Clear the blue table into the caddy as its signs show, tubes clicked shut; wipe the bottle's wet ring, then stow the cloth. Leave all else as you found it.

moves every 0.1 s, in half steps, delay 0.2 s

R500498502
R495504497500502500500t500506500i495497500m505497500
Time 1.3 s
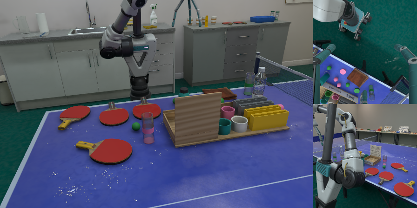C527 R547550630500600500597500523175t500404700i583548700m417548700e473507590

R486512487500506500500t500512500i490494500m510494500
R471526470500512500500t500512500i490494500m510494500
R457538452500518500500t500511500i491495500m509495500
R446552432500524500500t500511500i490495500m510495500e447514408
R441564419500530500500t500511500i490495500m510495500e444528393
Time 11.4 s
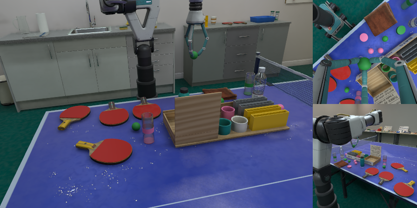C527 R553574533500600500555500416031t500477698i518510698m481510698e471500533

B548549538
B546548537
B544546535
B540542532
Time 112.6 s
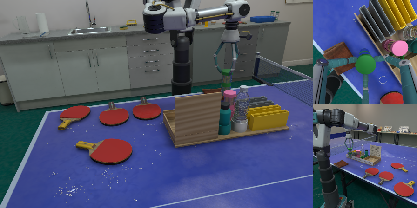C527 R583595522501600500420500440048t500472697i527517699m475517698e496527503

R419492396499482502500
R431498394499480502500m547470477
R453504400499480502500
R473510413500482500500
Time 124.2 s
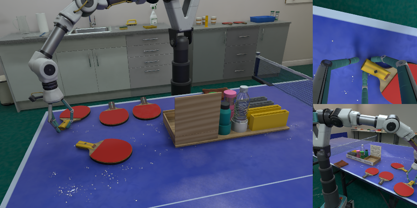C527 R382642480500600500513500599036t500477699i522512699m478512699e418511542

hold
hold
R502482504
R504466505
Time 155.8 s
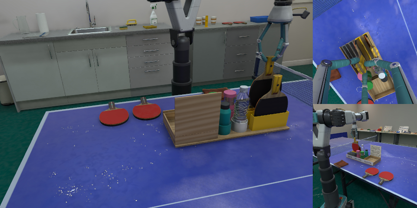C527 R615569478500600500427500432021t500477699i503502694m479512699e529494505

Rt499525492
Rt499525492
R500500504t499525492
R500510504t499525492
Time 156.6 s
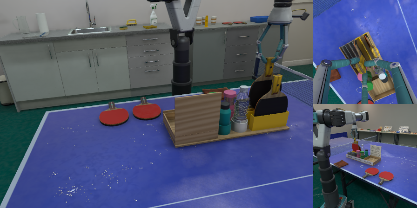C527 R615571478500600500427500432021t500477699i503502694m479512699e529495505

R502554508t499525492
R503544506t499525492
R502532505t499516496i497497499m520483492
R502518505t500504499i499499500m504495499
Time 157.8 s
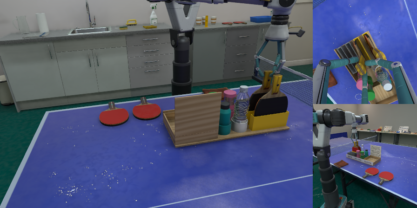C527 R615586479500600498427498432033t500471699i510505696m475514700e530502505

Ri507504502m502499500
Ri506503501
R499494502i506503501
R499484506i506504501
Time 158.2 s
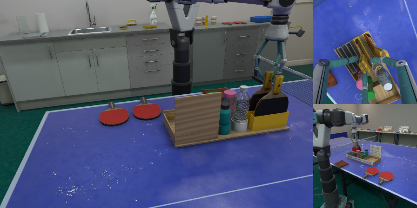C527 R615586479500600498427498432042t500471699i521512699m475515700e530502505

R499470511i506504502
R498450515
R498440515i499500500
R498440512i497498499
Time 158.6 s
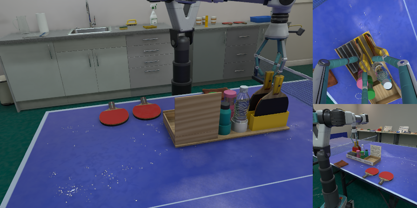C527 R615584479500600498427498432046t500471699i527515700m475514700e530501505

R498454508
hold
hold
hold
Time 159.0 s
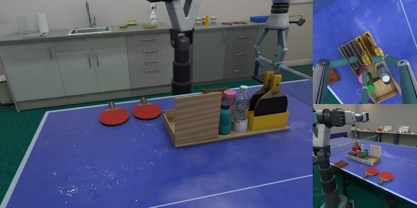C527 R615574481500600498427498432045t500471699i525514700m475514700e528496504

hold
hold
hold
B499502494
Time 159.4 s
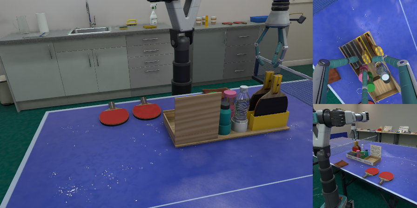C527 R615574481500600498427498432045t500471699i525514700m475514700e529496504

B497506480
R500496504 B494511463
B491515448
B489518437
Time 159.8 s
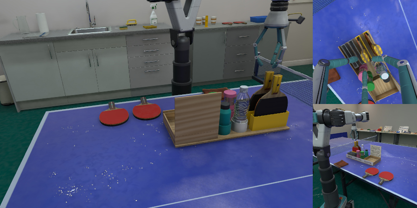C527 R612574480499600498425498434045t500471699i525514700m475514700e526496506

B489520432
B489520432
B490518439
B491514450
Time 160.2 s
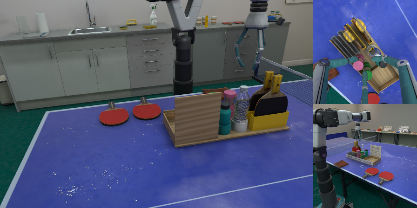C527 R590573477499600498415498448045t500471699i525514700m475514700e510496516

B494509465
B497504483
hold
hold
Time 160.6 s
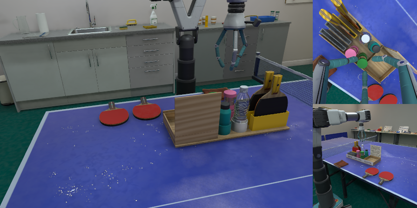C527 R570573477499600498408498462045t500471699i525514700m475514700e496496529

hold
hold
hold
hold
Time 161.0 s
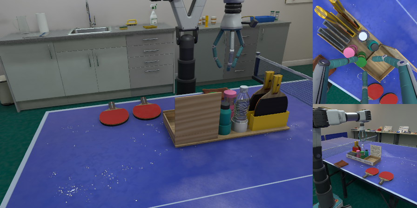C527 R569574477499600498408498462045t500471699i525514700m475514700e496496529

hold
hold
R491502507500506500500t500498500i501501500m498501500
R478508513500512500500
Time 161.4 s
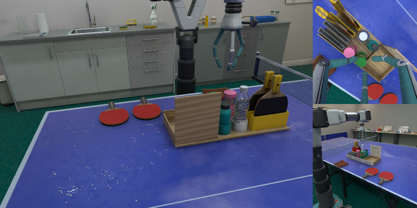C527 R570574477499600498408498462045t500471699i525514700m475514700e497496529

R458516519500522500500
R441522527500532500500
R423530534500540500500
R410534540500546498500
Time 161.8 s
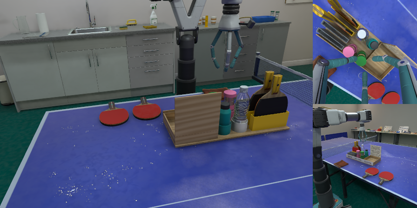C527 R567575478499600498406498467048t500469699i526515700m474515700e493496529

R406538543500548498500
R404538543500550498500
R403538545500550500500
R403538545500550500500
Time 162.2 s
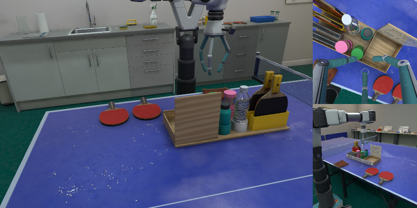C527 R553581484499600498400499491048t500469699i526515700m474515700e478498531

R403538545500550500500
R403538545500550500500
R405538545500550498500
R403538547502550500500
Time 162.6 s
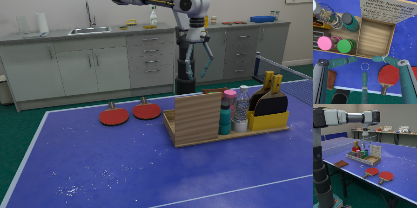C527 R537587491499600498402499519048t500469699i526515700m474515700e461501536

R403538547502550500500
R403536547500550500500e420510556
R405536547500550500500e421508560
R405536549500550500500e423508564
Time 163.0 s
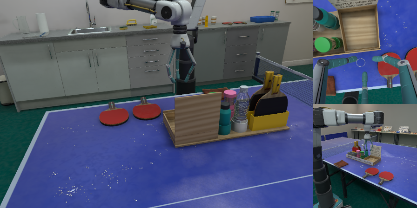C527 R520594498499600499411500546048t500469699i526515700m474515700e447503544

R405538549500550498500e426512567
R405538549500550500500e428508569
R405536549500550500500
R407534549500550500500
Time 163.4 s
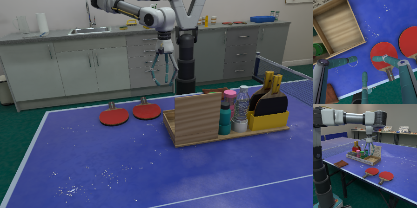C527 R502601506499600499431501572048t500469699i526515700m474515700e431505557

R407534547500550500500
R407536549500550500500
R407536549500550500500
R406536551502550500500
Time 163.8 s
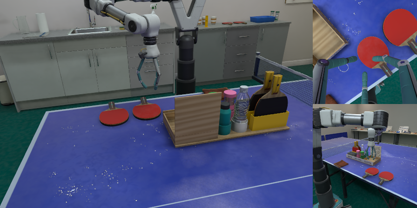C527 R488607513499600499451501587048t500469699i526515700m474515700e423506566

R407536549500550498500
R407536549500550500500
R409534550500548500500
R411534550500548500500
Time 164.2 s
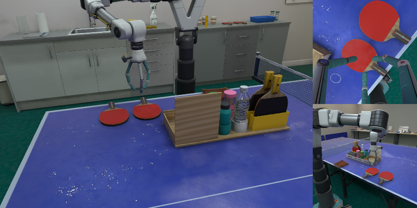C527 R471614522500600499481501598048t500469699i526515700m474515700e413507583

R413534550500550500500
R413534550500550500500
R415534549500550500500
R417534547500550500500
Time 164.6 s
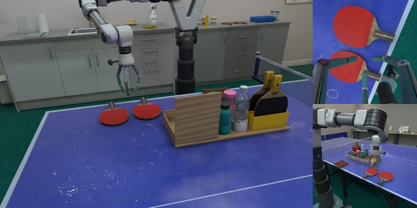C527 R456620529500600499509501600048t500469699i526515700m474515700e408506595

R421534546500550500500
R424534544500550500500
R430534541500550500500
R439534537500550500500
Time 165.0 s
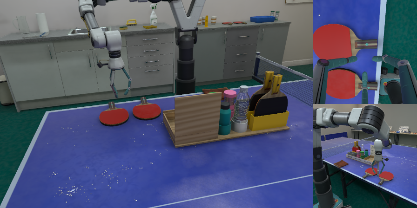C527 R443625536500600500534500594048t500469699i526515700m474515700e406505602

R455534529500546500500
R468530521500540500500
R484524514500532500500
R493516507500522500500
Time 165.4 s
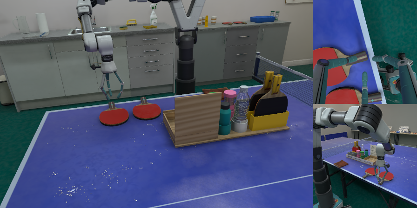C527 R433632542500600500559500581048t500469699i526515700m474515700e405504607

R499508504500514500500
hold
hold
hold
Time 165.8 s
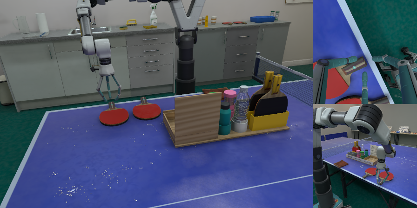C527 R430635543500600500571500571048t500469699i526515700m474515700e405504606

hold
hold
R504496501
R504496499
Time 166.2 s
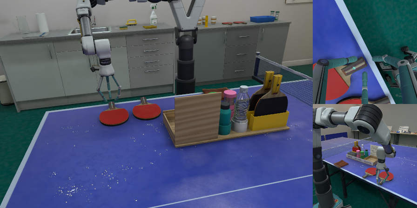C527 R430635544500600500571500570048t500469699i526515700m474515700e405504606

hold
hold
hold
hold
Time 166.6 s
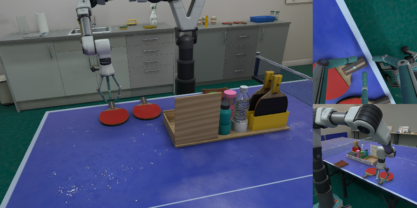C527 R430635543500600500571500570048t500469699i526515700m474515700e405504606

R504510501
R504524501
R504532501
R504532501t500502500i498498500m503499500
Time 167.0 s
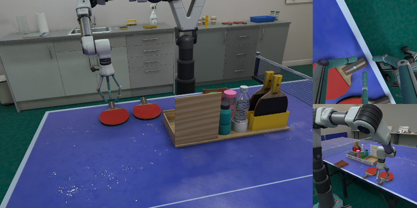C527 R430636543500600500571500570048t500469699i526515700m474515700e405505605

R504522503t500507500i493496500m507496500
R504512503t500511500i490494500m510494500
Rt500501500i498499499m502499499
Rt500502499i496498498m505496498
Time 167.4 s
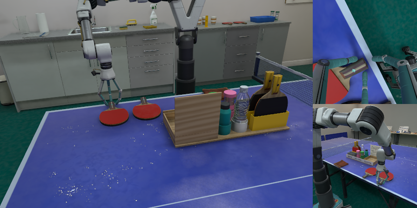C527 R431641543500600500571500570043t500472699i524514700m476514700e406506602

Rt500503498i496498497m507494496
Rt500507498i493496498m509494497
R502498502t500506499m508495498
hold
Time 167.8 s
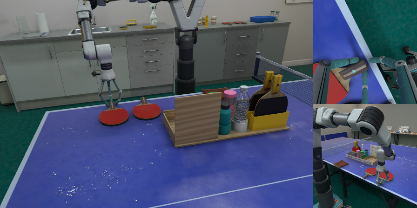C527 R431642543500600500571500570032t500475699i516509697m480512699e406506602

Rm506493498
hold
R502490502
R502474502
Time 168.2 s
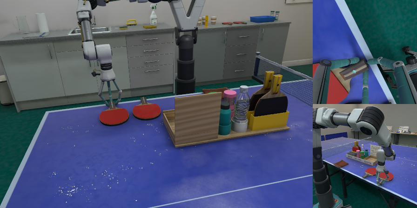C527 R431642543500600500571500570029t500476699i512507697m480513699e406506602

R502450498
R505424497
R508398489
R507378481
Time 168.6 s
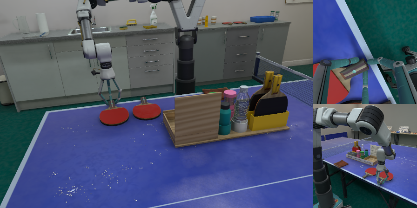C527 R431638542500600500571500570029t500476699i512507697m480513699e405504605

R511368471
R512366462
R516368450
R519374436m505492499
